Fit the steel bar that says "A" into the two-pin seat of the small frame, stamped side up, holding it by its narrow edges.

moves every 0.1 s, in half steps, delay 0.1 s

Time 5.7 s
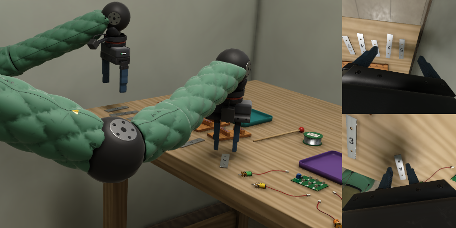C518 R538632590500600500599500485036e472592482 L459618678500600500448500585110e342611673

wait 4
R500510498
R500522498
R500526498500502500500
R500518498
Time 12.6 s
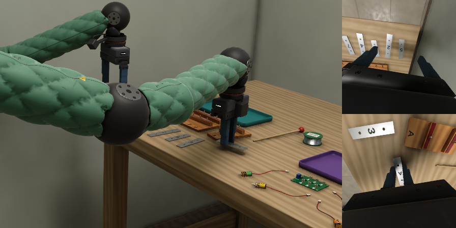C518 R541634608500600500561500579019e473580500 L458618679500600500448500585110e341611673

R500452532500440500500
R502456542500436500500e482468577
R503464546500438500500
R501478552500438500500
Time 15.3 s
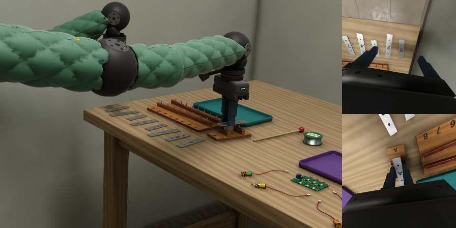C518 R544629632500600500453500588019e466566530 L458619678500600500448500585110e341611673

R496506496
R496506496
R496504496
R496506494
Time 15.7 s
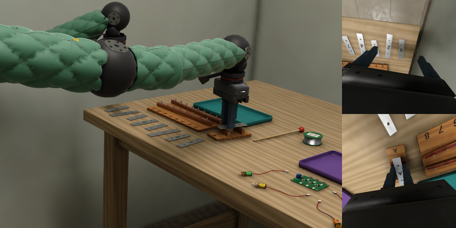C518 R544631632500600500453500588019e465567531 L458619679500600500448500585110e341611673

R496506494
R498504494
R496494494
hold
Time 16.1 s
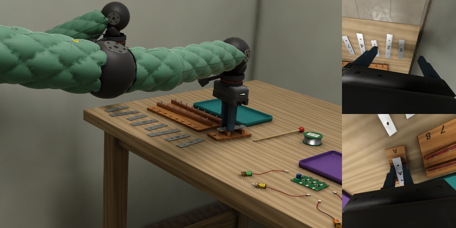C518 R544632632500600500453500588019e465568531 L458618678500600500448500585110e341611673

hold
hold
hold
hold
R498496496500500500517
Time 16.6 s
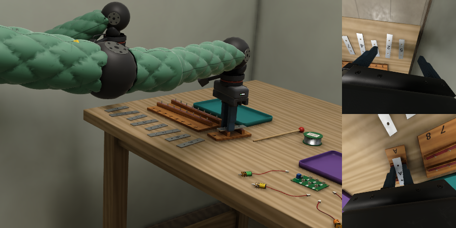C518 R544632631500600500453500588019e465568530 L458619679500600500448500585110e341611673

hold
hold
hold
R496494494
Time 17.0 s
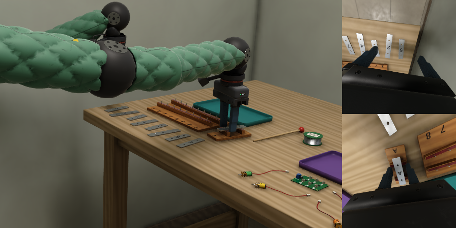C518 R544632632500600499453501588036e465567531 L458619679500600500448500585110e341611673

R496488494
R496478496502500500540
R496464496502500500540
R496452496500500500540
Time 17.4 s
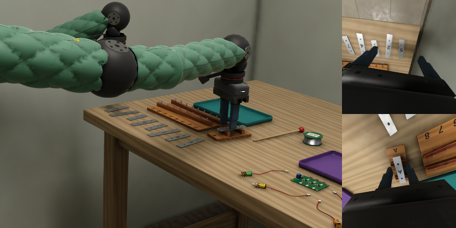C518 R544630631500600500453500589039e465567530 L458619679500600500448500585110e341611673

R498438496500500500540
R498430496500500502538
R498434496
R496444496
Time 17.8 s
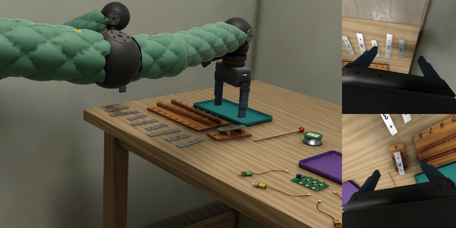C518 R544617632500600500453500588110e467562529 L458618679500600500448500585110e341611673

R498462496
R498470496
hold
hold
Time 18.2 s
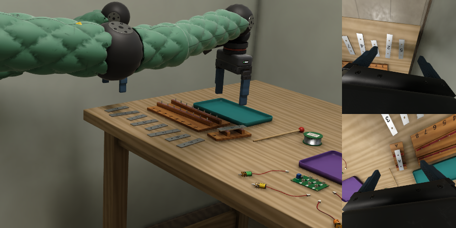C518 R544610632500600500453500588110e468557529 L458619679500600500448500585110e341611673

hold
R498496496
hold
hold
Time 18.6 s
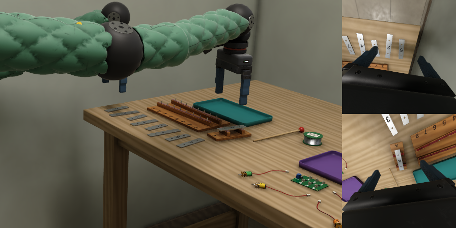C518 R544610632500600500453500588110e468557528 L458619679500600500448500585110e341611673

hold
hold
hold
hold
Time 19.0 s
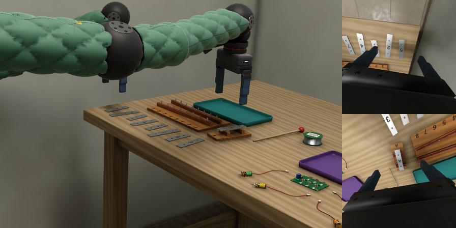C518 R544610632500600500453500588110e468557529 L458618679500600500448500585110e341611673

done
